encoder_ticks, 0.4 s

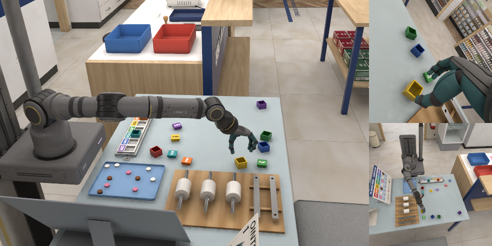R joints 18 77 60 46 -58 42 -3, 703 89 910, 0 0 -100, 92 40 0, 51, tips 13 8 104, 18 71 105, 3 71 105. Torso joints 581. Base. Camera 704 -1016 1682, -15 84 -51, 99 15 -5
2253,2927,2730,2573,1391,2520,2016,51,13,8,104,18,71,105,3,71,105,581,0,0,2048

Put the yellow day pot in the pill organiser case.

2238,2982,2704,2553,1385,2471,2009,48,13,9,104,18,68,105,3,70,105,581,0,0,2048
